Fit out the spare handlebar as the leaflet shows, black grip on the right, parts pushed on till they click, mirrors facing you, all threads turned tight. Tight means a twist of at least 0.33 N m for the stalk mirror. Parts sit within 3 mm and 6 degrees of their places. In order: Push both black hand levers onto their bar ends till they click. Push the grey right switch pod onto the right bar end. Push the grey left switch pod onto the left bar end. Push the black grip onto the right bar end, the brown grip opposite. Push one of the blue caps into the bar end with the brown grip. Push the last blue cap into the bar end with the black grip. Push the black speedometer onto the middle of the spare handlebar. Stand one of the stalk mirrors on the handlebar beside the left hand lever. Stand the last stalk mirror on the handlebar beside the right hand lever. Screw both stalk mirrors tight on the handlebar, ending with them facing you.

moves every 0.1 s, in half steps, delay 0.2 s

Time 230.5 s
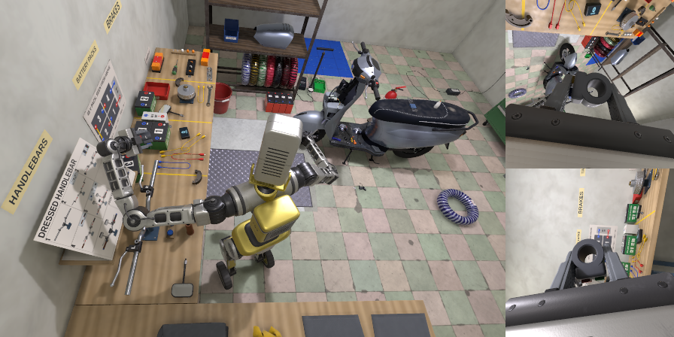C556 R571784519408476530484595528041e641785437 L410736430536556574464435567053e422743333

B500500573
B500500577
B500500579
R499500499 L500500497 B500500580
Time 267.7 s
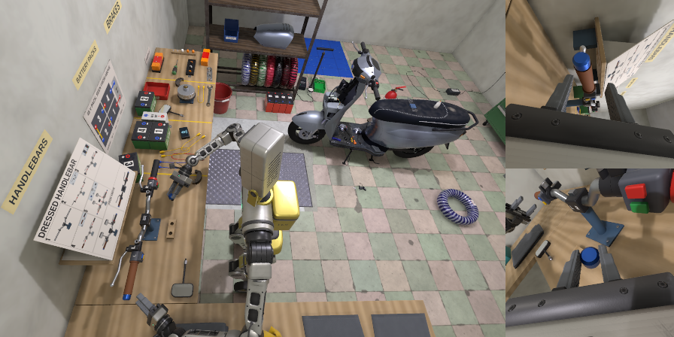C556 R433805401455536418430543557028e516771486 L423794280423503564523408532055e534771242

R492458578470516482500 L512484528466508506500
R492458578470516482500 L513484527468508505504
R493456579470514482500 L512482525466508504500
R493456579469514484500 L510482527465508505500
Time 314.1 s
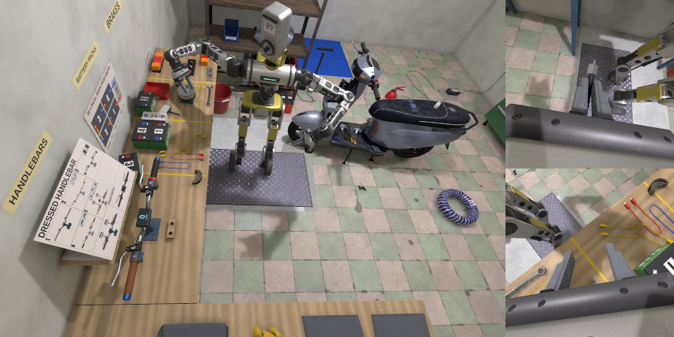C556 R437776566548579462456484412045e457747641 L610813503429571504506500600008e688759560

R434584534511490503500e474494475
R438588524510490501495
R442592514510492498500
R448596508510494498500
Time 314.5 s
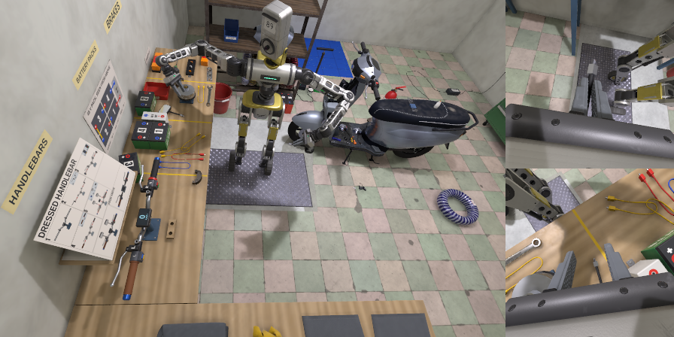C556 R423793574550582471464489407040e452747636 L610813503429571504506500600008e687758560

R451596505510494498500
R452594504508494497496e462524433
R455586504508496497500
R460570504507496498500
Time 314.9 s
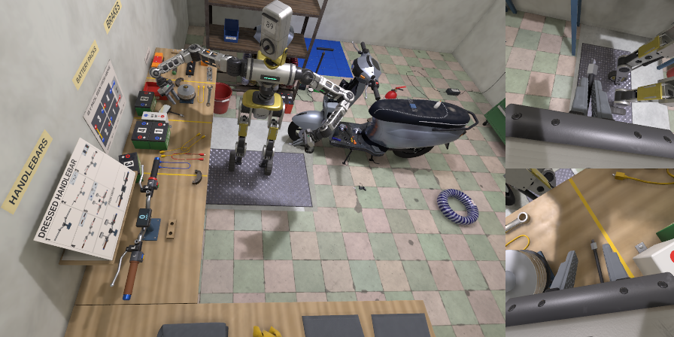C556 R412814575554582479469496405036e443750622 L610813503429571504506500600008e688759560

R477540503506498500500
hold
hold
R499500501
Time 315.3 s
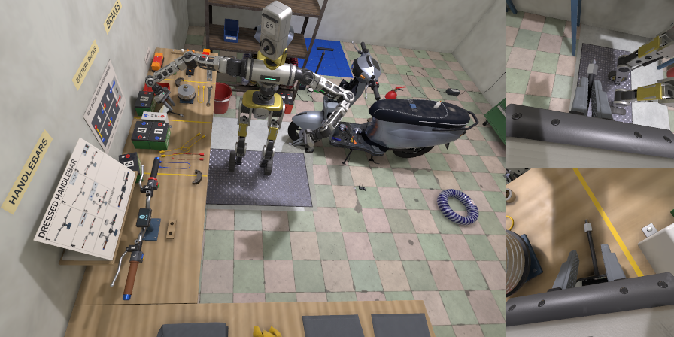C556 R407824575555581483470500405036e438753612 L610813503429571504506500600008e688759560

hold
hold
R517526494
R534552488
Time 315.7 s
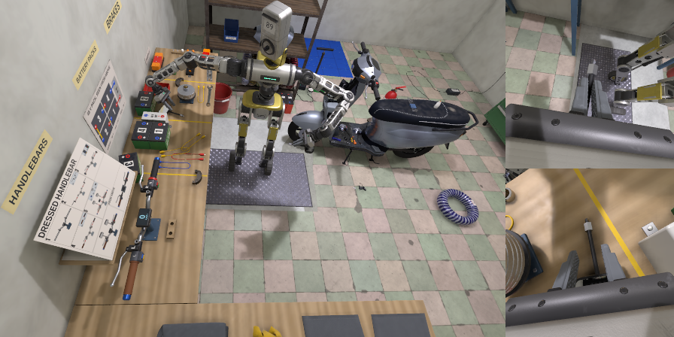C556 R407824576555582483470500405036e438753612 L610813503429571504506500600008e688759560

R537556488
R529546489
R517526494
hold
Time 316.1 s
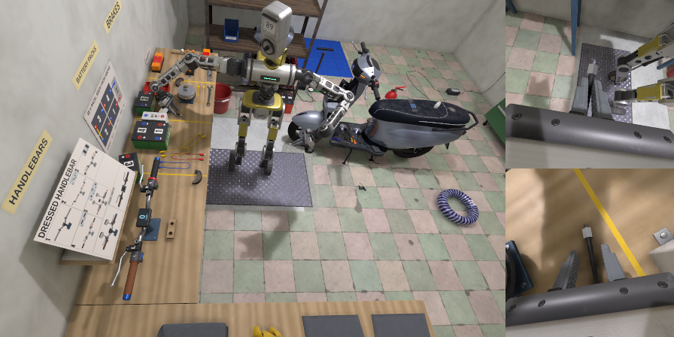C556 R414835573555582483470500405036e439756613 L610813503429571504506500600008e688759560

R500500500
R500500500499500501464
hold
hold
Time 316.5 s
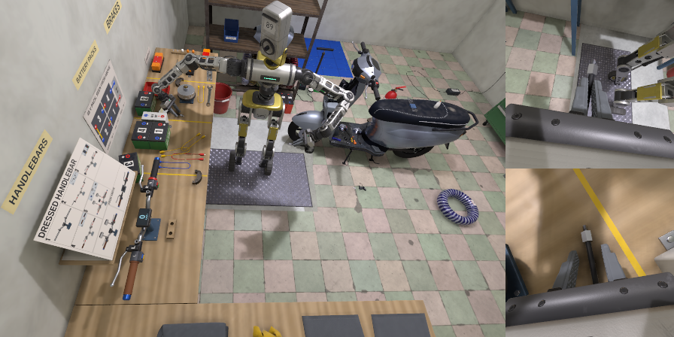C556 R415836573555582483470500405025e440756614 L610813503429571504506500600008e688759560

hold
R500496500
R500480500
R500462500
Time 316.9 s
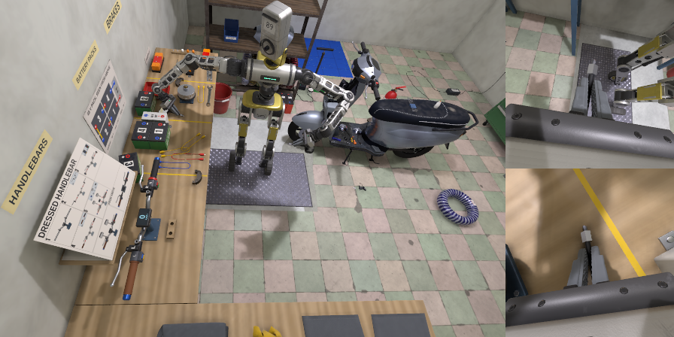C556 R415836573555582482470500405008e440756614 L610813503429571504506500600008e688759560

R500454500
R499456501e505488518
R499474501
hold
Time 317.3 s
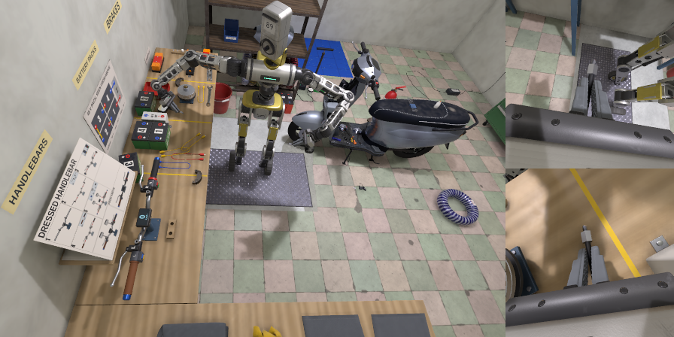C556 R415827573554582483470500405008e441753618 L610813503429571504506500600008e688759560

R500498500
R500500497501500501500
R500500500
R500500500
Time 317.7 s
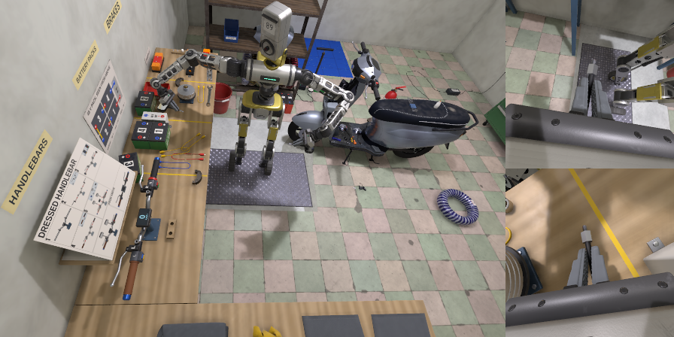C556 R415826573555582483470500405008e441752618 L610813503429571504506500600008e688759560

R503494500
R514468497499494504500
R527438498496486510500
R537416499495482511500e526478550
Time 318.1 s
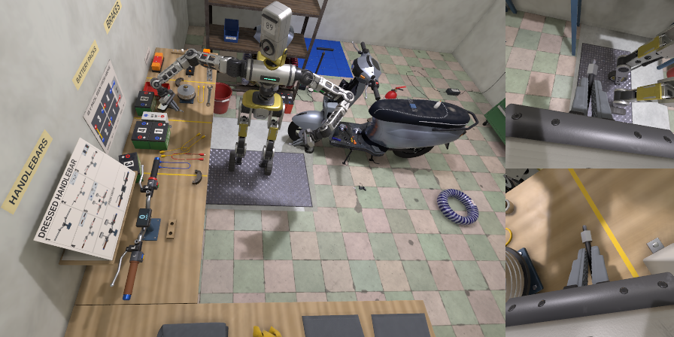C556 R416823573554583484472499404008e442751620 L610813503429571504506500600008e688759560

R542406496495480511500e528480546
R547404492493478513500e526476542
R548408488493478516500e522484532
R553414476490476516500
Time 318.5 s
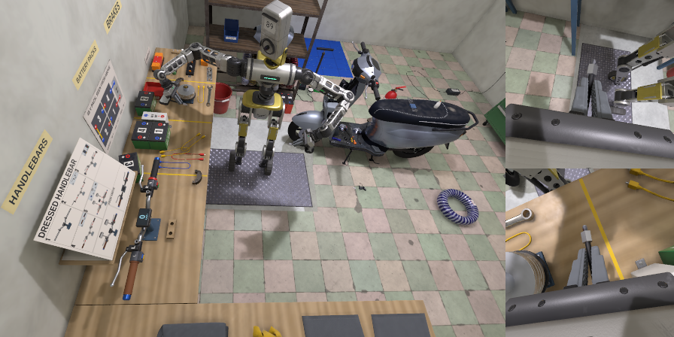C556 R425803572547587487487493401008e448746631 L610813503429571504506500600008e688759560

R559422462486476517500
R563438446485474519500
R564452436482474519500
R565466427479476519500
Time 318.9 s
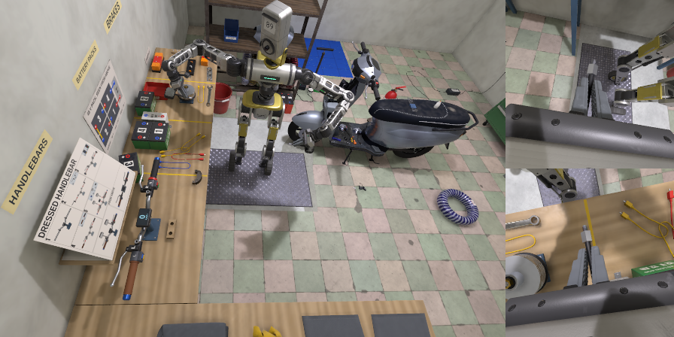C556 R438786564537592487507484402008e450744635 L610813503429571504506500600008e688759560

R565474424479476519500e480512475
R563478419478476520500e472510460
R563478417478478520500e468504453
R565478418478478520500
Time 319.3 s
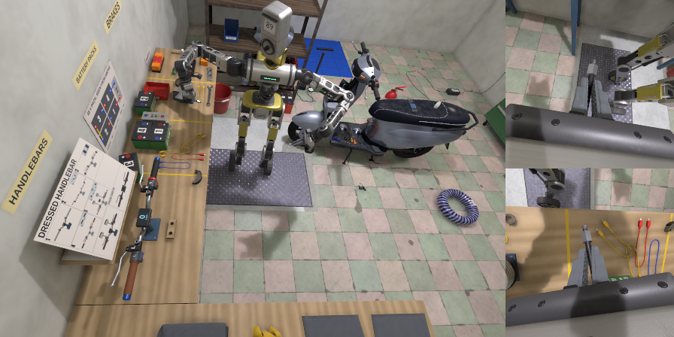C556 R452780547525594479529472408008e446745629 L610813503429571504506500600008e688759560

R566480419478476520500
R565478418478476520500
R565478418479476519500
R565480418479476519500
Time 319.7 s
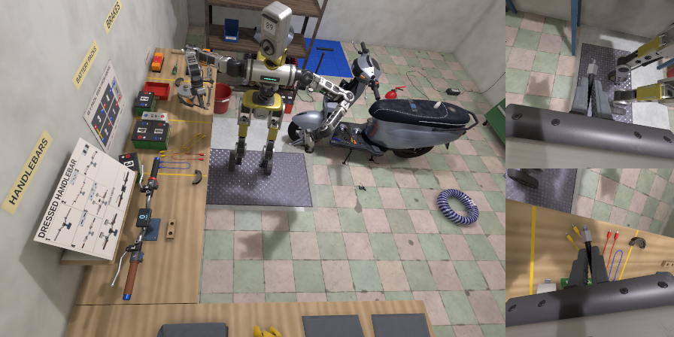C556 R466775529515593467549464421008e438743614 L610813503429571504506500600008e688759560

R563480419478478520500
R563480422476478522500
R563480422479478522500
R562480424481478523500
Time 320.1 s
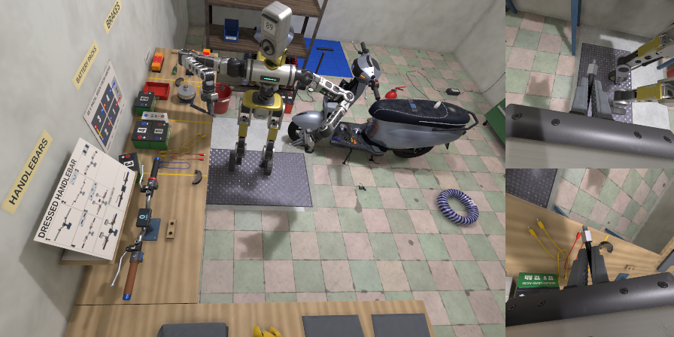C556 R481771511508589454568461437008e433739591 L610813503429571504506500600008e688759560

R561480425479478524500e512478395
R559482427479478524500e519480399
R558480428479480524500e526484403
R559484429481480523500e538486406
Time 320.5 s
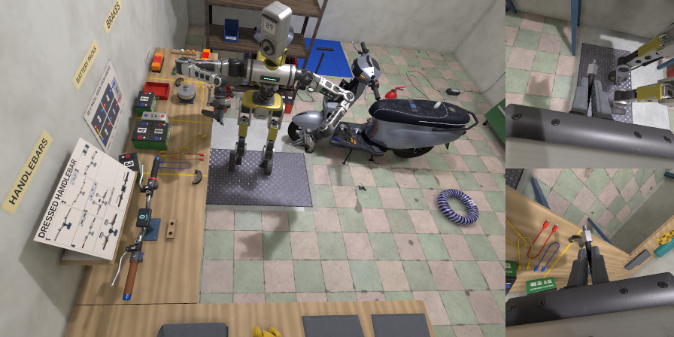C556 R494767494502582443583467456008e435735567 L610813503429571504506500600008e688759560

R558482431479480524500
R559482432481480526500
R558484434481480526500
R557484432481480526500
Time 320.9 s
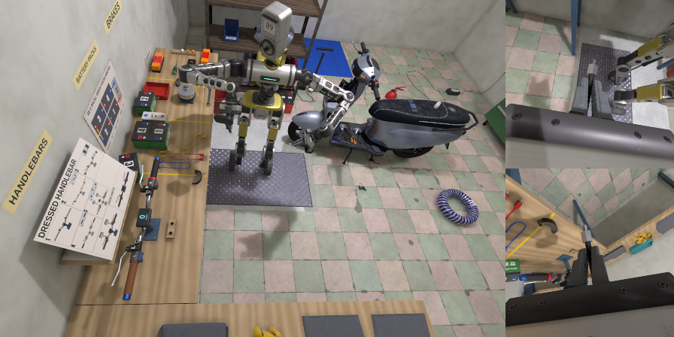C556 R508763479497572431594479473008e445732547 L610813503429571504506500600008e688759560

R557484432479480524500
R555484437481482523500
R548486444483484520500
R529490467490490513500
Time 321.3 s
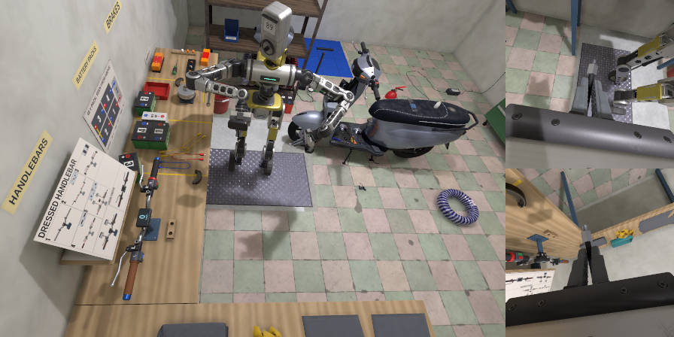C556 R521760464495561421599495489008e456731533 L610813503429571504506500600008e688759560

hold
hold
hold
hold
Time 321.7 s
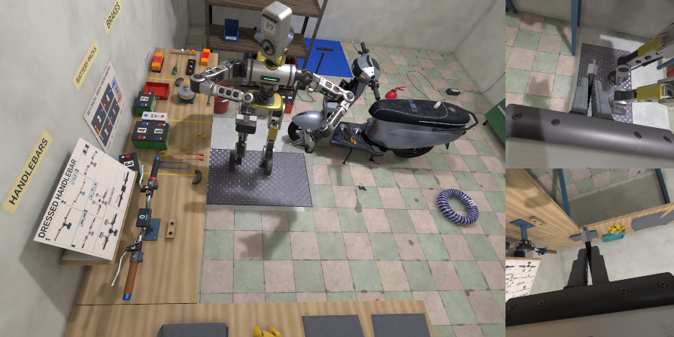C556 R524759460495557418600500494008e460730530 L610813503429571504506500600008e688759560

hold
B501500500
B505500500
B510500500
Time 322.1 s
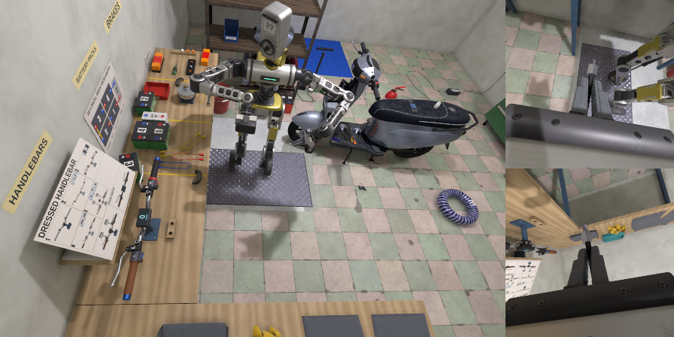C556 R524759460495557418600500494008e459730530 L610813503429571504506500600008e688759560

B515500500
B520500500
B526500500
B531500500
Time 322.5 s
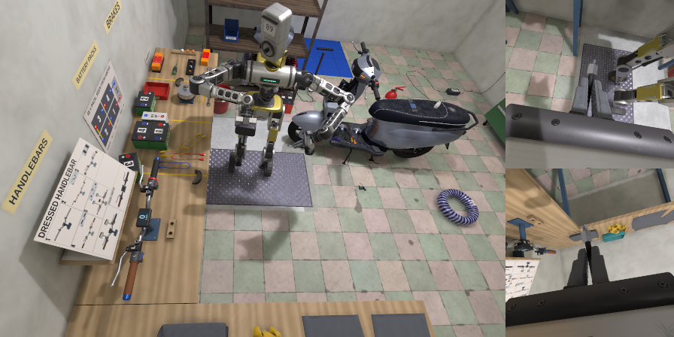C556 R524759454495557418600500494008e459730524 L610813497429571504506500600008e687759554

B535500500
B539500499
B543500499
B547500500
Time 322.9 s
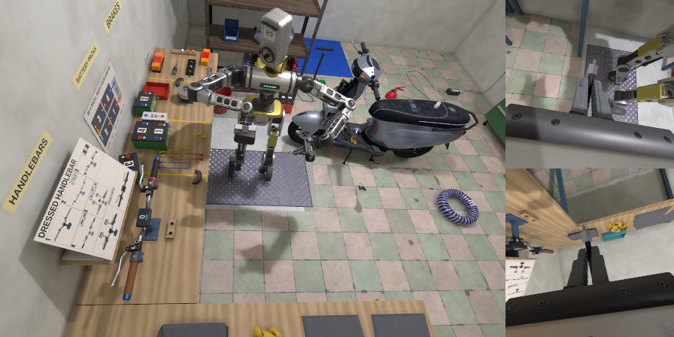C556 R523759439495557418600500494008e458730509 L609813482429571504506500600008e686759539

B551500500
B555500500
B558500500
B561500500
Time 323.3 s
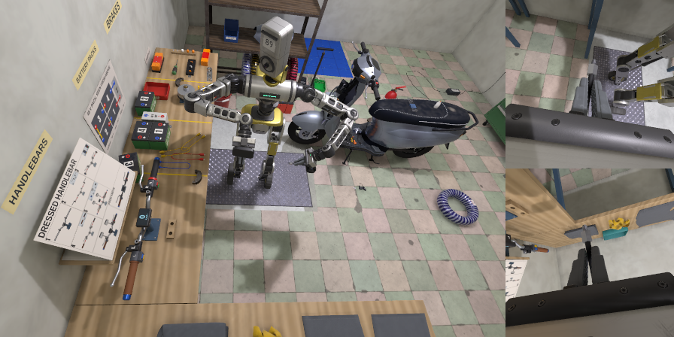C556 R521759416495557418600500494008e457730486 L608813459429571504506500600008e685759516

B564500499
B566500499
B568500500
B570500500
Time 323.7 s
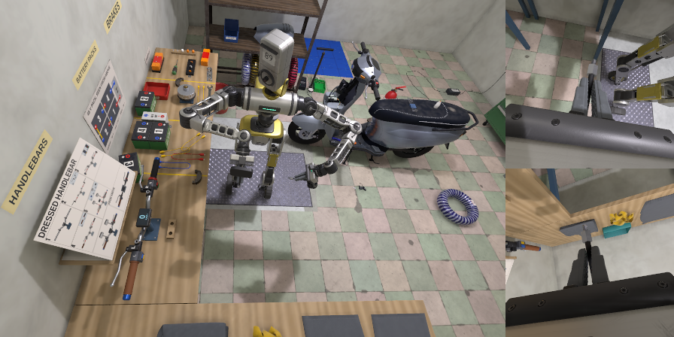C556 R519759388495557418600500494008e455730458 L606813431429571505506500600008e683759488

B572500499
B572500499
B573500500
B573500500
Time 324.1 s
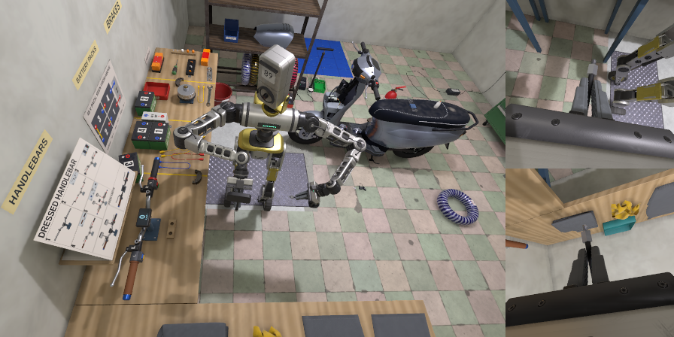C556 R517759356495558418600500493008e453730427 L603813399429571505507500600008e681759456

B573500500
B573500499
B572500499
B570500500
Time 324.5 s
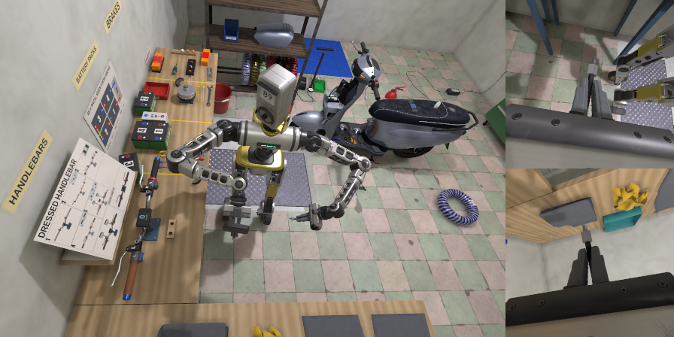C556 R515759324494557418600500493008e450730395 L601813367429571505507500600008e679759424

B569500500
R500498500497500500500 B567500500
R500500500 B565500499
R500500503500500500500 B562500499
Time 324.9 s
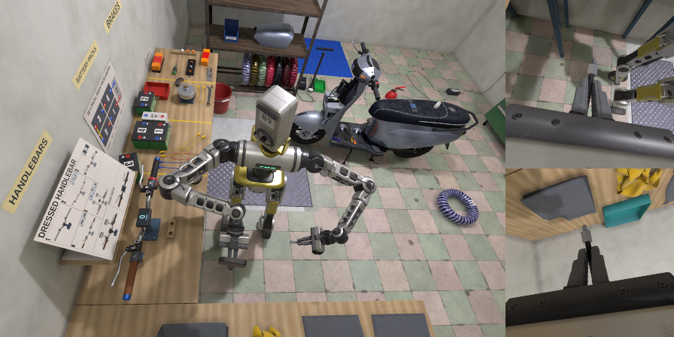C556 R513759293494557418600500493008e448730364 L599813336429571505507500600008e677759393

B559500500
B556500500
B553500500
B550500500
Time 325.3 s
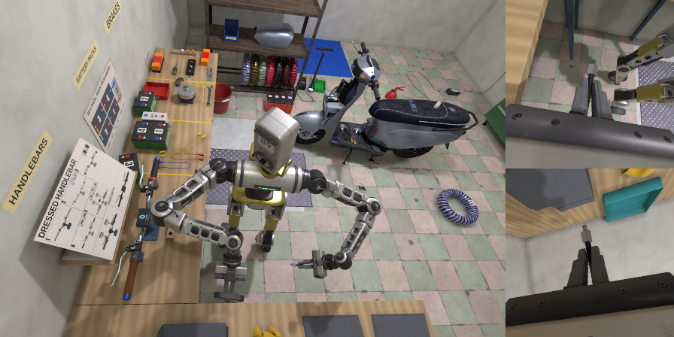C556 R511759267494557418600500493008e446730338 L597813310429571505507500600008e675759366

B545500500
B541500499
B536500499
B532500500
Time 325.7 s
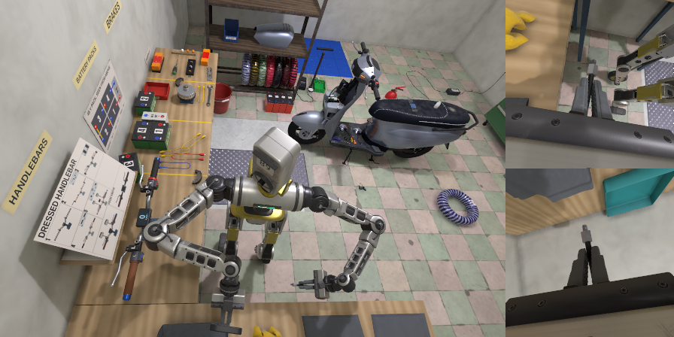C556 R509759246494557418600500493008e445730317 L596813289429571505507500600008e673759345

B527500500
B522500500
B517500500
B513500500
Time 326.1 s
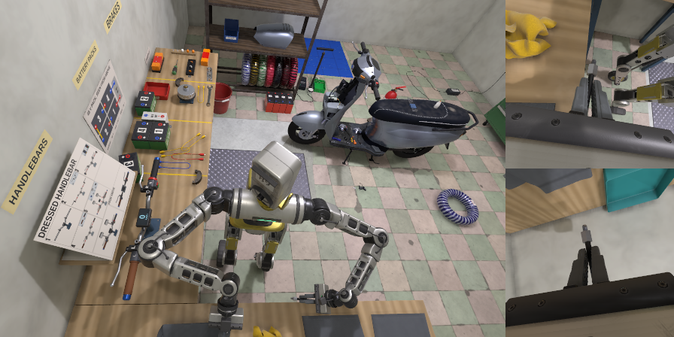C556 R508759234494557418600500493008e444730305 L595813277429571505507500600008e672759333

B508500500
B502500499
B500500495
B500500489
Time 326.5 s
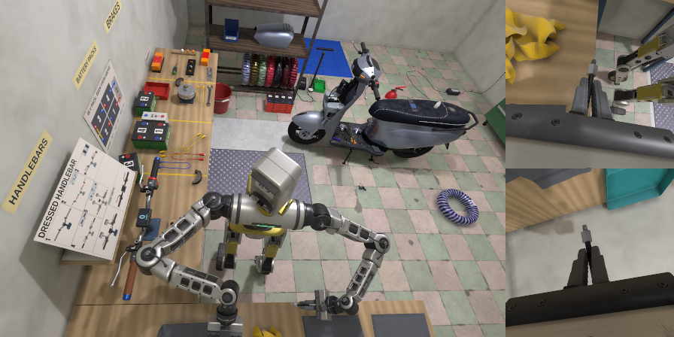C556 R508759230494557418600500493008e444730301 L594813273429571505507500600008e672759329

B500500482
B500500474
R499498501 B500500467
B500500461
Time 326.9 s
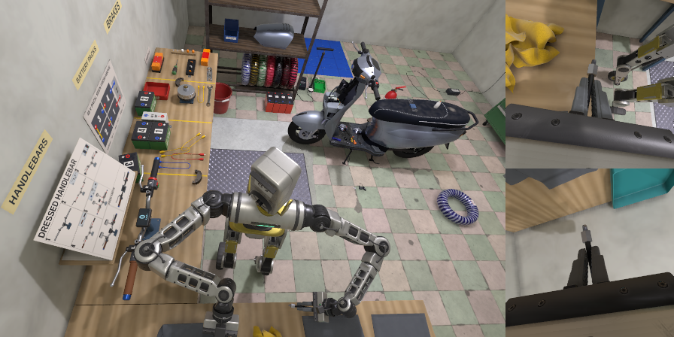C556 R501759233490557418599500488008e440730307 L589813271430571509512500599008e670759323

R497500500 L499500499 B500500455
B500500449
B500500444
B500500439
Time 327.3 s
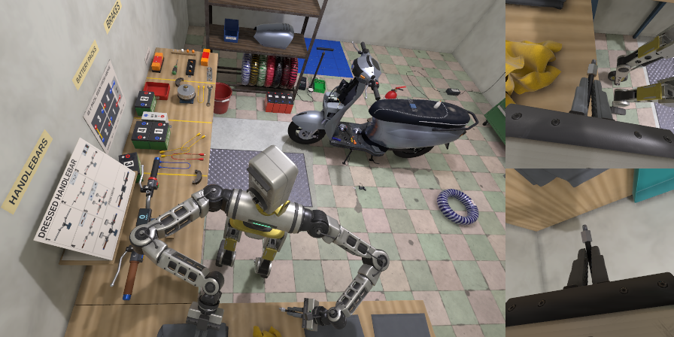C556 R483759241479557421597500474008e433730323 L576813266432571518526500597008e663759306

B500500434
L499498501 B500500430
R499498501 B500500427
B500500424
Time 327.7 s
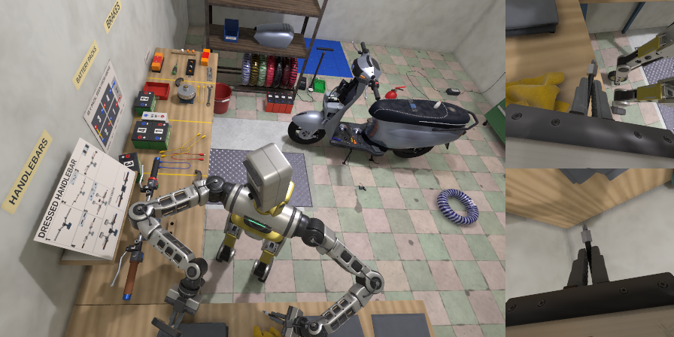C556 R459759256463557426590500455008e427730347 L555813263437571532545500589008e649759285

B500500421
B500500419
R500500500500502500500 B500500418
B500500418
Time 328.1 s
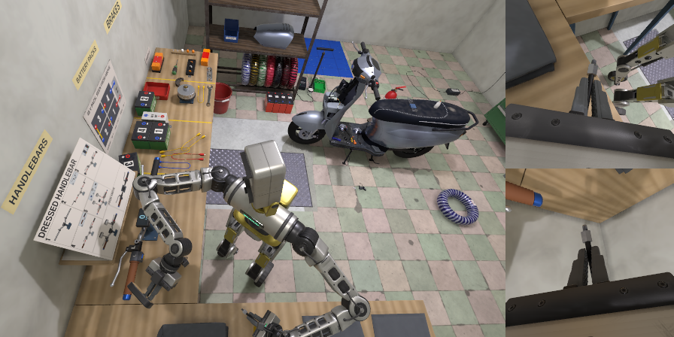C556 R435759281447557437576500435008e426730377 L530813264446571546565500576008e626759263

B500500418
B500500418
B500500419
B500500421
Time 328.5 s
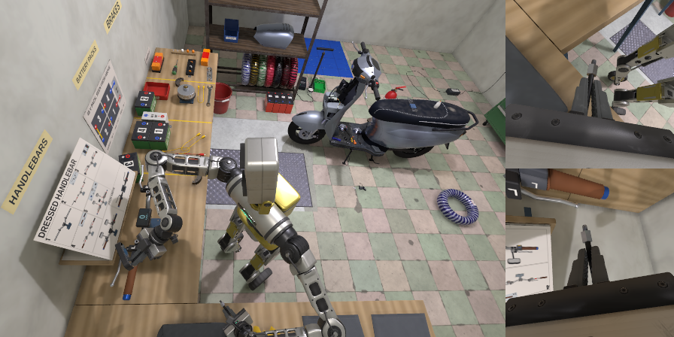C556 R417759313432557453557500418008e432730407 L505813272460571558582500557008e598759247

R501498501 B500500424
B500500427
B500500430
B500500434
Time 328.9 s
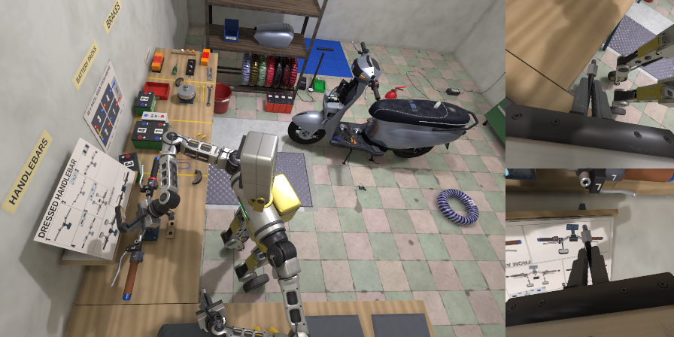C556 R409759345423557471536500407008e445730433 L484813285474571566593500536008e568759238

B500500439
R501500499 B500500444
B500500450
B500500456
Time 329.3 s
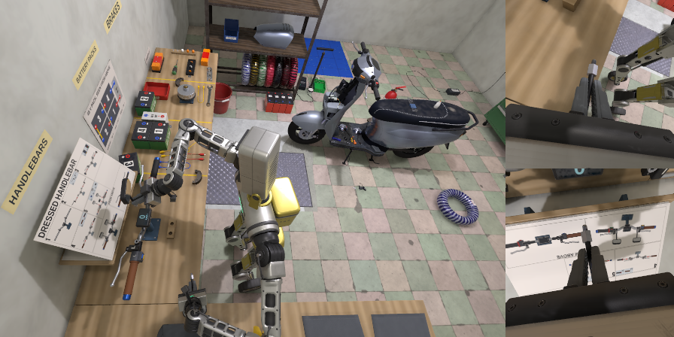C556 R407759372419557486517500401008e460730451 L470813299488571570598500518008e543759237

L500500497 B500500461
R499498499 B500500468
B500500475
B500500482
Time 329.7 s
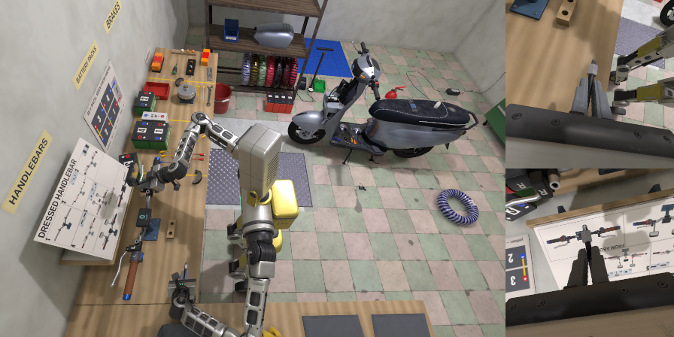C556 R409759389418557496505500400008e471730461 L462813308496571571600500506008e528759238

R501500499 L501500499 B500500488
R501500499500498500500
L501498499
hold
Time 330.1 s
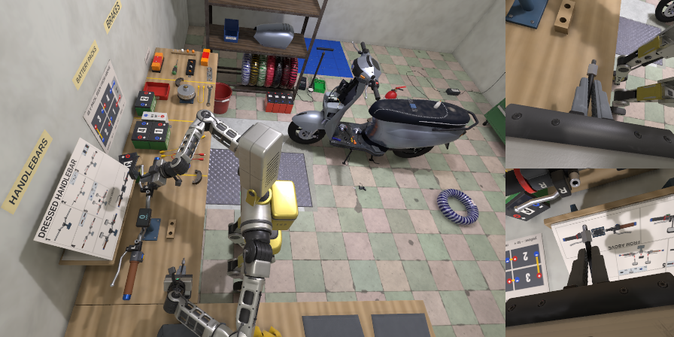C556 R410759394418557499502500400008e475730464 L460813312499571571600500502008e523759239

hold
hold
R500514500 L490490504490510510500
R499532501 L479482510481518517500
R497546503 L475478515476522522500
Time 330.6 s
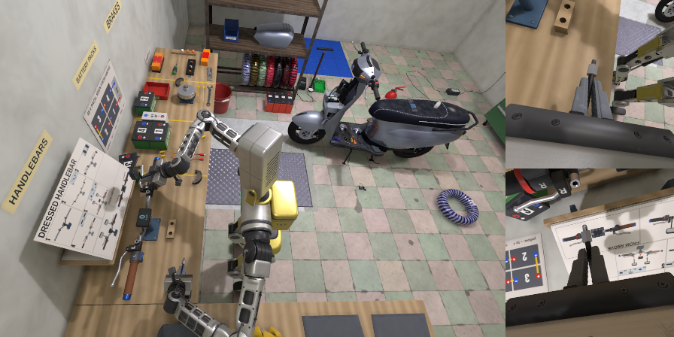C556 R410759394418557498502500400008e475731464 L460813312499571570600501501008e522759239

R496550504 L476478513476522522500
R497546503500502500500 L476478510476522522500
R499538501 L475478512479522522500
R500532500 L476476513479522522500
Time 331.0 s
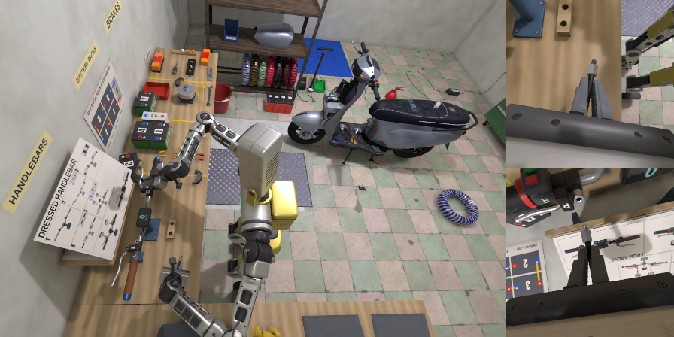C556 R409769395418557499502500400008e474736465 L455808314497582557597516483008e515762242

R501526499 L476476513476522522500
R503514500 L475476512476522522500
L472478512478520523500
L472476512478520523500
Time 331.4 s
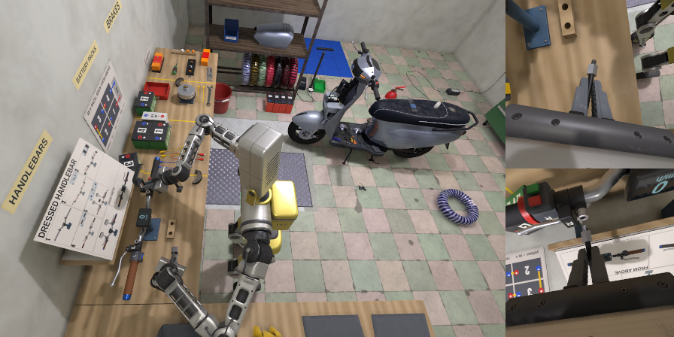C556 R409776395418557499501500400008e474739464 L449803317491590544589527463008e506763246

R500498500 L472476512478522520500
L472474512478522520500
L471474513476522522500
L471474513476522522500
